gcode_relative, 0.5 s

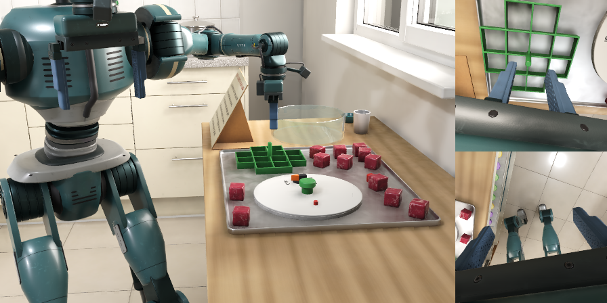R 470 -95 327, 0 0 -100, 0 -100 0, 110. L 156 489 119, 1 1 -100, 78 -63 0, 40. Base. Camera 1234 -374 492, -79 52 -31, 56 83 -2

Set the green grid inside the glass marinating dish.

T2 G91 G1 X-5.0 Y-3.5 Z-2.5 A0.1 B0.1 C0.3 S40.5
